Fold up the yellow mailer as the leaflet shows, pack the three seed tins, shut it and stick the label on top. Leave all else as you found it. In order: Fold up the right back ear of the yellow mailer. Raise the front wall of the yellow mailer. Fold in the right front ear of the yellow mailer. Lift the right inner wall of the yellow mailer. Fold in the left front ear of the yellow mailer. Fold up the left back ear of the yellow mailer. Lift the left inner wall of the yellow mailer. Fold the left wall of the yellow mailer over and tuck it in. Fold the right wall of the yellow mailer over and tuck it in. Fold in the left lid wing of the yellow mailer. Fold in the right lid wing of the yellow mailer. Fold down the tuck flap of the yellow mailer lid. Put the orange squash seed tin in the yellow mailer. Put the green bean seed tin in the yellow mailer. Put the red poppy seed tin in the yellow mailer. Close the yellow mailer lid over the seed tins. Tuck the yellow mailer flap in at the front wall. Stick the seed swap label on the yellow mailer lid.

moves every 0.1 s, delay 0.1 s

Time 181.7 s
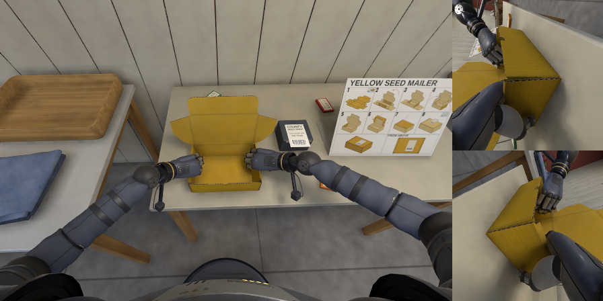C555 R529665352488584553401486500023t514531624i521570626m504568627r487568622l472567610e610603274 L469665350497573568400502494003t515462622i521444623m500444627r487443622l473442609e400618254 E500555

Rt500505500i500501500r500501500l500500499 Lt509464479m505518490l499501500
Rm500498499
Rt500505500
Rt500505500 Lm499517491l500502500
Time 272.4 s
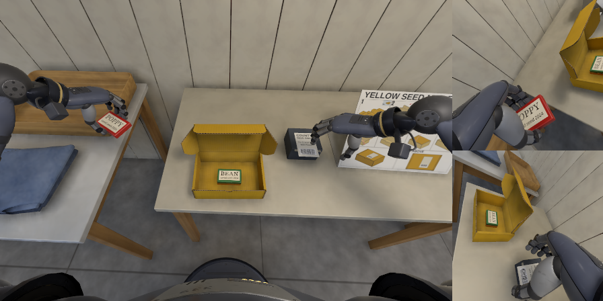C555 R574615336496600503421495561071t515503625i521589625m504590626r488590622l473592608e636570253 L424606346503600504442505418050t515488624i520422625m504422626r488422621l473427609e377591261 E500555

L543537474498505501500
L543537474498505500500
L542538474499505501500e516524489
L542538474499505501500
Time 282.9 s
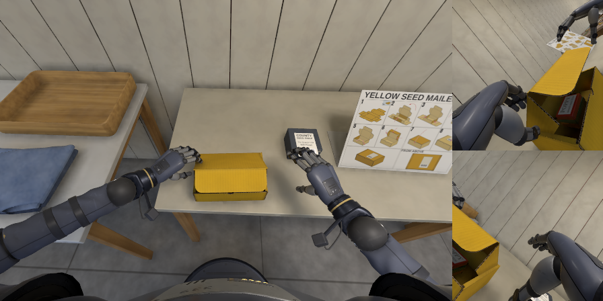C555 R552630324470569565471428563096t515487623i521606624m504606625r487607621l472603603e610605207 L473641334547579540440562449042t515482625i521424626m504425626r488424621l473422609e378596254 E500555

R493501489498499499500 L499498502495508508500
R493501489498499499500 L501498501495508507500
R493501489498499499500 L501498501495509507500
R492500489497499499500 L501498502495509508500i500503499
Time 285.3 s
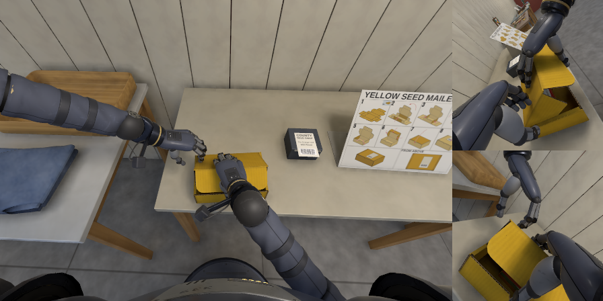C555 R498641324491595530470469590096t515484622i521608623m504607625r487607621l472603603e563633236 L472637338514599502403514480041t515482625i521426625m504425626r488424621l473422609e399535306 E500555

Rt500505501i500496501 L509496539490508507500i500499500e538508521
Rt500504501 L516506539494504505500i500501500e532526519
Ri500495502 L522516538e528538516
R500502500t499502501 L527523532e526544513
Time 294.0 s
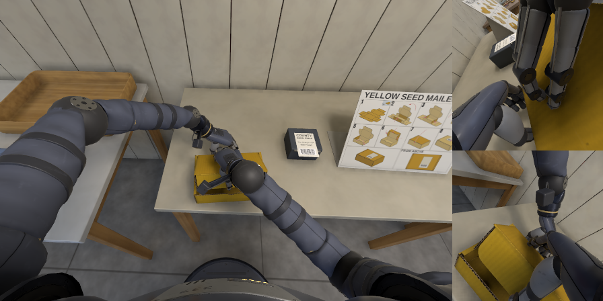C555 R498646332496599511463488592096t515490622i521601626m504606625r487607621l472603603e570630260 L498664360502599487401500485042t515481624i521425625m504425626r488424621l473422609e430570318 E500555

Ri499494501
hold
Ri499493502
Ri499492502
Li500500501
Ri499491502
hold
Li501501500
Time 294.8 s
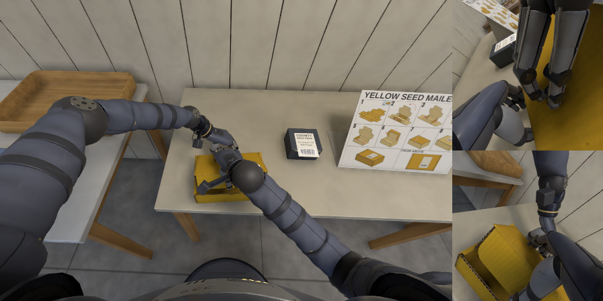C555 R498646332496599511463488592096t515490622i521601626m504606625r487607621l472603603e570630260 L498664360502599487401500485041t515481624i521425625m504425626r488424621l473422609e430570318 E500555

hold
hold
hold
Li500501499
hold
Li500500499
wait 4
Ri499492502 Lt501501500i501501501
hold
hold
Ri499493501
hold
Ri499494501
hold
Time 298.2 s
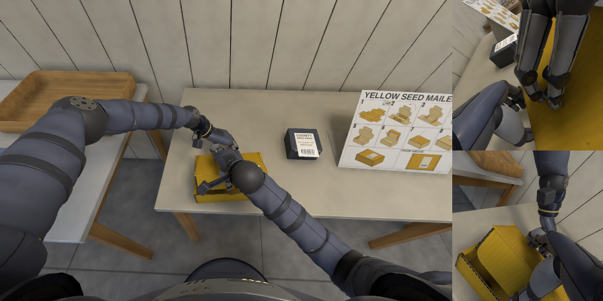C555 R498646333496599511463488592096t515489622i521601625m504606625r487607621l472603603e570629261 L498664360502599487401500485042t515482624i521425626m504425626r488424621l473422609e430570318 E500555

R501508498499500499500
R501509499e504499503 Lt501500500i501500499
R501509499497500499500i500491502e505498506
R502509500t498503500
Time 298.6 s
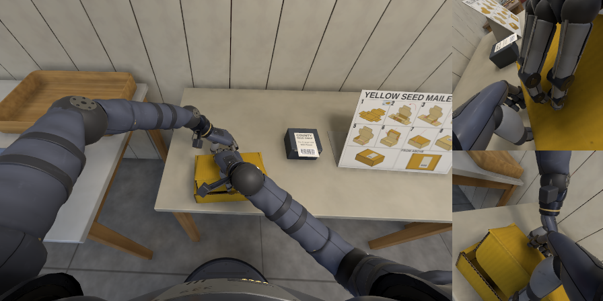C555 R498647332495599512463487592096t516489623i520599626m504606625r487607621l472603603e573629262 L498663360502599487401500485041t515481625i521425625m504425626r488424621l473422609e430570318 E500555

R502509498496500498500
R502509495494500497500
R501510494492500497500t498503501 Lt501501499
R501510495492500497500t498504501
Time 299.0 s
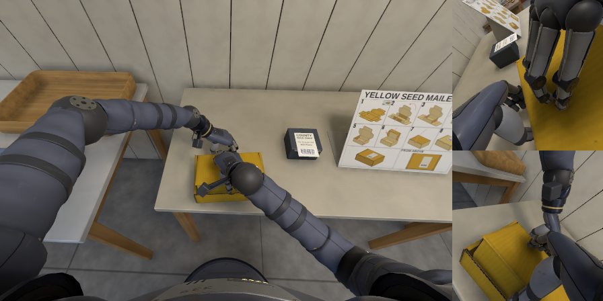C555 R498649331497600507463492593096t515490622i521600626m504606625r487607621l472603603e573628263 L498664360502599487401500485041t515481625i521425625m504425626r488424621l473422609e430570318 E500555

R500509495492500496500t499504501
R500508496492500496500t499503501e497497510
R501508496493500497500e501496510 Li501500501
Rt500501500
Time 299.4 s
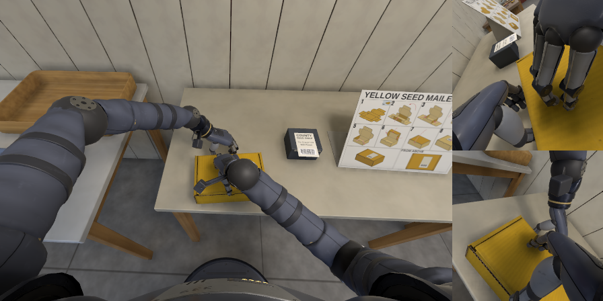C555 R498651329500600499463501593096t515491623i520598626m504608625r487607621l472603603e571628265 L498664360502599487401500485042t515482624i521425625m504425626r488424621l473422609e430570318 E500555

R502497495500500501500t501497500i500495501m500498501 L500497503t500499501i500500501
R505479491507500503500t501496500m500497501 L500490509
R512467490512499505500t501497500i500505499m500499500 L497482511i499500500
R525472493512497505500i500511498 L491476506
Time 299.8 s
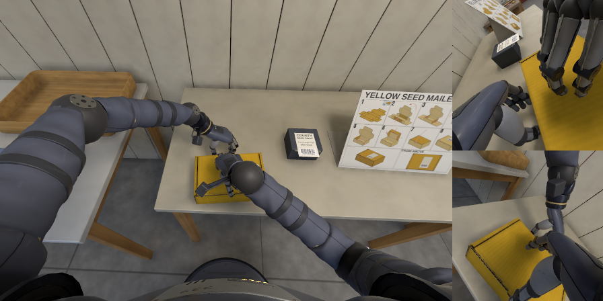C555 R500645327498600505463495593096t515488623i521592627m504606626r487607621l472603603e573628264 L498661362502599486401500485042t516482625i522425626m504425626r488424621l473422609e431569318 E500555

R535479496510495505500i500512497 L486473501
R540482498509495504500 L484471499
R541484499509495504500 L484470498
R542486499509494504500e557471480 L484471498
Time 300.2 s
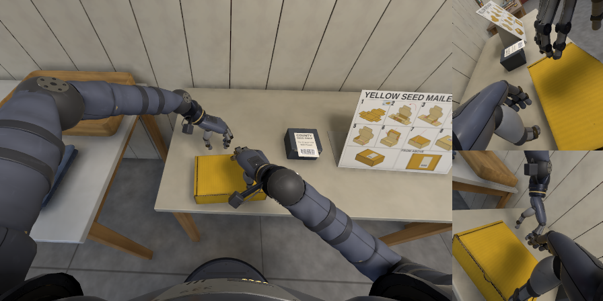C555 R513636326491598518459480589096t515488623i521604625m504606625r487607621l472603603e591624257 L492650362502599487401500485041t516481625i521425626m504425626r488424621l473422609e424560318 E500555

R534488499507495503500e547471484 L487477497
R517494499 L493488498
R503499500
hold
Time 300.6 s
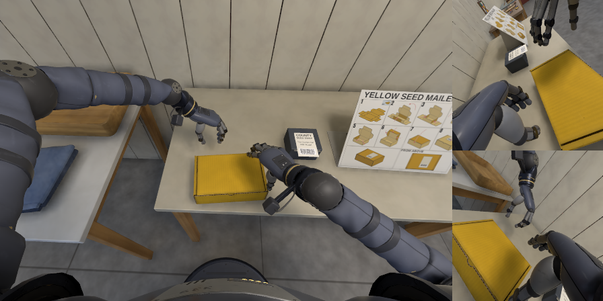C555 R526631326485595527454469583096t515488623i521605624m504606625r487607621l472603603e610613251 L487640362502599487401500485041t516481625i521425626m504425626r488424621l473422609e417552317 E500555

hold
L501500500
R503499502500501501500t500503501i500494501m500497500r500496500l500497502
R516497519502506501500t500511501i500485501m500488500r500488500l500490505
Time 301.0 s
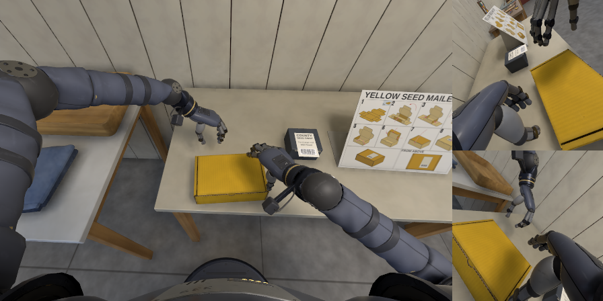C555 R526631326485595527455469584096t515488623i521605624m504606625r488607621l472603603e610613250 L487641362502599487401500485041t516481625i521425626m504425626r488424621l473422609e417553317 E500555

R533494537504511501500t500511501i500486501m500488500r500488500
R549491536505515502500t500512500i500489500m500488500r500488500l501490504
R559490524505518502500t500511500i500489500m500488500r500488500l501489502
R564490512506519501500t500512500i500490500m500488500r500488500l500489501
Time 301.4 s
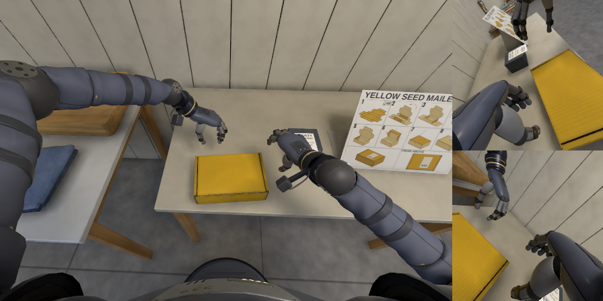C555 R543628340489593535472464589073t515502624i521588626m504591625r488592622l473591609e613610250 L487641361502599486401500485041t516481625i521425626m504425626r488424621l473422609e418552316 E500555

R565489507507518501500t500512500i501489500m500488500r500488500l500488500
R563489502506518500500t500511500i501489500m500488500r500488500l500489500
R558490499505517500500t500510500i500495500m500489500r500489500l500495500e511485471
R537494498504511500500t500509500i500495500m500495500r500495500l500496500e506491481
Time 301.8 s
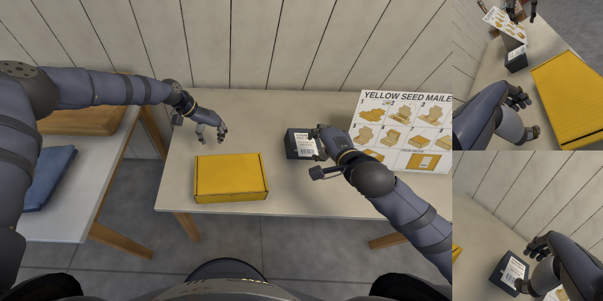C555 R571623343498589545497455589043t515516625i521574626m504576625r488576622l473575609e621603238 L487641362502599486401500485041t516481625i521425626m504425626r488424621l473422609e417553317 E500555

R513498499t500503500m500496500r500496500e501498493
R501500500500501499500i500498500m500499500
Rt500505499i500496499m500497499l500499500
R499503499501500500500t500502500i500499500m500499500
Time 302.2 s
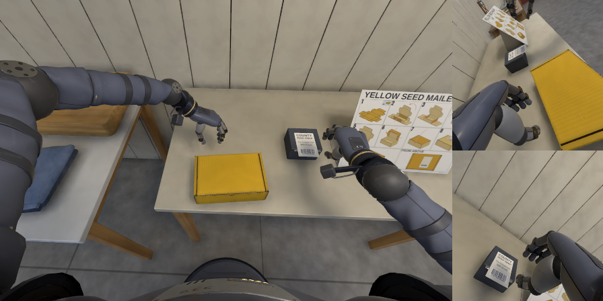C555 R578622343501588547503453588034t515522625i521571626m504571625r488570622l473573609e623601233 L487641362502599487401500485041t516481625i521425626m504425626r488424621l473422609e417553317 E500555

R500520498510500500500
R500539496519501499500i500501500
R499543493520500499500
R498537493518500499500e427537462
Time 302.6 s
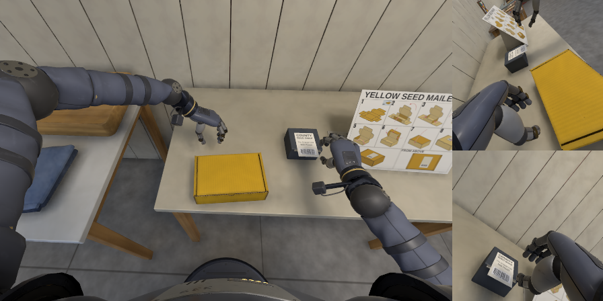C555 R577633343502578562503438578031t515524625i521570625m504570625r488570622l473573609e611610222 L487641362502599486401500485041t516481625i521425626m504425626r488424621l473422609e417553317 E500555

R499534496516500499500e416534475
R499534501512500499500
R499532507509500499500
R499526513507500500500
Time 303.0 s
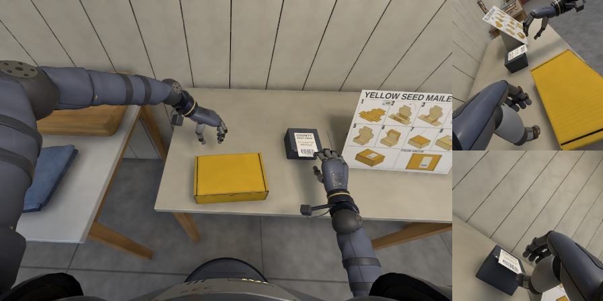C555 R578647343503563578502422563031t515524625i521570625m504570625r488570622l473573609e577625211 L487641362502599487401500485041t516481625i521425626m504425626r488424621l473422609e418553317 E500555

R500520516505500500500
R500512517503500500500
R501504518
R501500518
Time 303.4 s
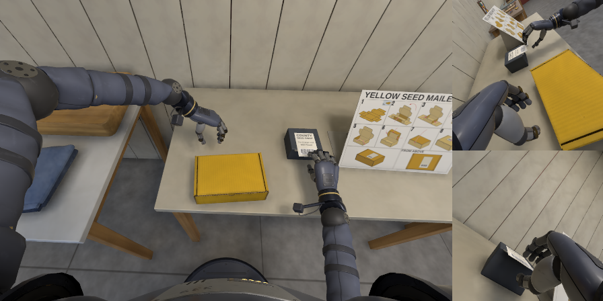C555 R577654349502558582502418558031t515524625i521570625m504570625r488570622l473573609e560631221 L487641362502599487401500485041t516481625i521425626m504425626r488424621l473422609e418553317 E500555

R501500518500500500500
R501501513
R500500506
hold
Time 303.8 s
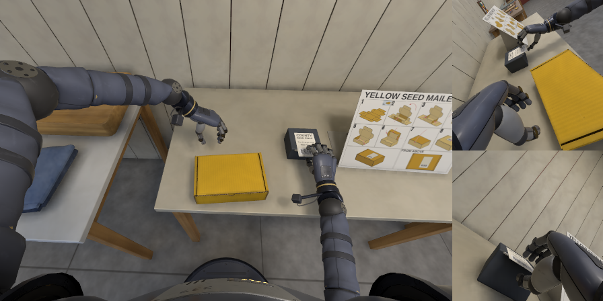C555 R578655357502558582502418558031t515524625i521570625m504570625r488570622l473573609e561632228 L487641362502599486401500485041t516481625i521425626m504425626r488424621l473422609e417553317 E500555

hold
Rt500502500m500499500r500499500l500499500
Rt500506500i500495500m500495500r500495500l500495500
hold
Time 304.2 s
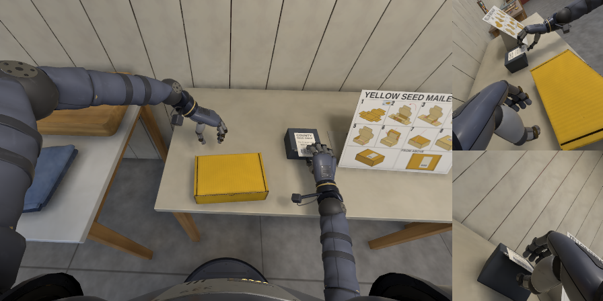C555 R578654357502558582502418557030t515525625i521570625m504569625r488570622l473572609e561632228 L487641362502599487401500485041t516481625i521425626m504425626r488424621l473422609e418553317 E500555

Rt500505500i500495500m500495500r500495500l500495500
Rt500505500i500495500m500495500r500495500l500495500
Rt500504500i500495500m500495500r500495500l500495500
Rt500505500i500495500m500495500r500495500l500495500
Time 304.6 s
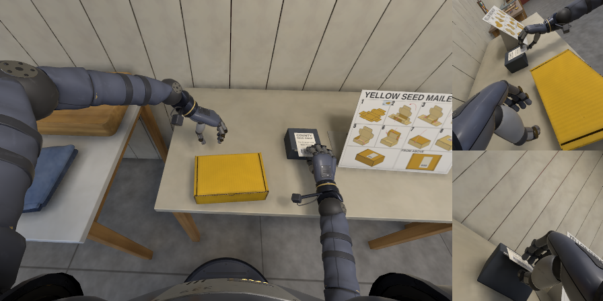C555 R578654357502558582502418557016t515531625i521563625m504562626r488563622l472565609e561632228 L487641362502599487401500485041t516481625i521425626m504425626r488424621l473422609e418553317 E500555

Rt500505500i500495500m500495500r500495500l500495500
Rt499505500i500495500m500495500r500495500l500495500
Rt499505500i500495500m500494500r500495500l500495500
Rt500505500i500495500m500494500r500495500l500495500
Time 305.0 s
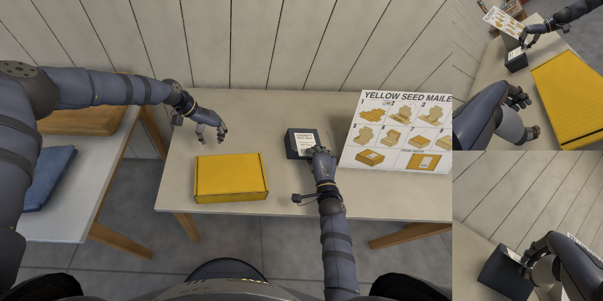C555 R578654357502558582502418558005t515537625i521556626m504556626r488556622l472559609e561632228 L487641362502599486401500485041t516481625i521425626m504425626r488424621l473422609e418553317 E500555

Rt500502499m500499499r500494500l500494500
Rt502519492i499491496m500495496l500495500
Rt504534483i498483492m500491494
Rt506541475i498478488m501487493r501493497
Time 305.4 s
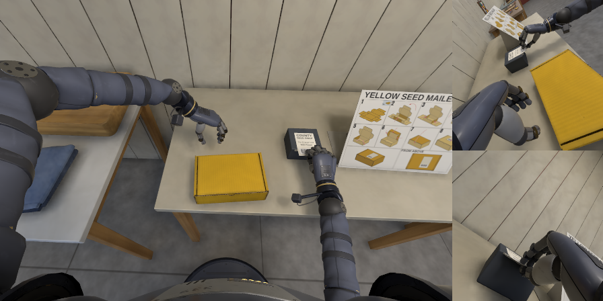C555 R578654357502557582502418557000t515541624i521554625m504555625r487552622l472552609e561632228 L487641362502599487401500485041t516481625i521425626m504425626r488424621l473422609e418553317 E500555

Rt506537477r502491496
Ri500477488m501486493r502490495
Rt506536478
Rr501491496
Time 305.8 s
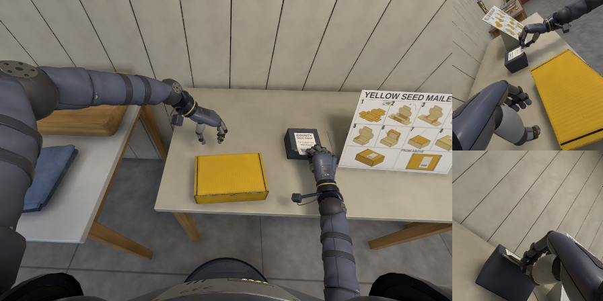C555 R578653357503557582501418557000t515543623i521553625m504554625r488552622l472551609e561632228 L487641362502599487401500485041t516481625i521425626m504425626r488424621l473422609e418553317 E500555

hold
R500502497
R500498493
R499493488
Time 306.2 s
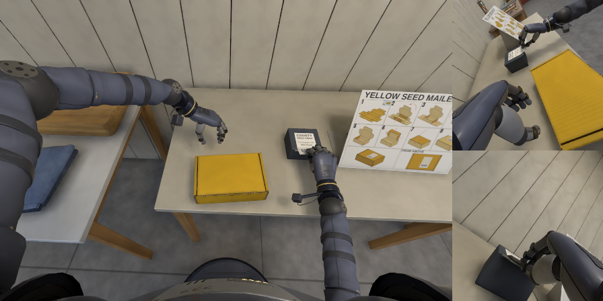C555 R578653357503557582501418557000t515543623i522553625m503554625r487552622l472551609e562632228 L487641362502599486401500485041t516481625i521425626m504425626r488424621l473422609e418553316 E500555

R499487483
R500480485499500501500m502489494
R501475491498500500500t505534480r500499499
R501468495495500500500
